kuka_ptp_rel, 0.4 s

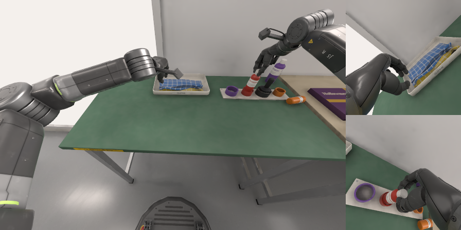R joints 110 45 -87 58 -105 70 -153, 692 -396 989, 0 0 -100, 98 -21 0, 17, tips 15 28 124, 25 58 125, 6 60 125, -10 43 56, -22 42 51. L joints 99 31 -80 103 38 -72 61, 628 62 987, 41 0 -91, -89 22 -40, 17, tips 15 -31 124, 24 -63 125, 6 -63 125, -10 -40 66, -21 -39 59. Torso joints 193. Base. Camera 153 1 1274, 66 2 -75, 3 -100 -1

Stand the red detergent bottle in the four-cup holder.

R: PTP_REL {A1 -1.09, A2 0.36, A3 -0.18, A4 0.74, A5 -0.39, A6 -1.06, A7 0.69}
R: GRIP(19.8)
R: SET_thumb({thumb_x -2.0, thumb_y -25.8, thumb_z 8.6})
R: SET_index({index_x 3.0, index_y 13.5, index_z 4.7})
R: SET_middle({middle_x 0.4, middle_y 13.9, middle_z 6.0})
L: PTP_REL {A1 -0.01, A2 -0.01, A3 0.00, A4 -0.05, A5 0.01, A6 0.03, A7 -0.02}
L: GRIP(17.3)
